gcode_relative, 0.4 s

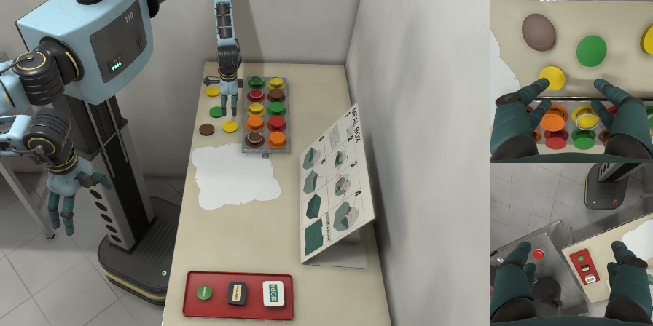R 269 -393 373, 0 0 -100, 0 100 0, 112, tips 19 -66 131, 19 66 131, -19 66 131, -19 -66 131. L 256 319 75, 1 0 -100, -40 92 0, 63, tips 19 40 131, 19 -40 131, -19 -40 131, -19 40 131. Base. Camera 814 -712 1134, -28 58 -76, 90 44 0

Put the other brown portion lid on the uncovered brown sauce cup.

T1 G91 G1 X-0.1 Y-0.3 Z-0.1
T2 G91 G1 X-41.3 Y-68.9 Z-12.5 A0.0 B0.0 C0.0 S64.0
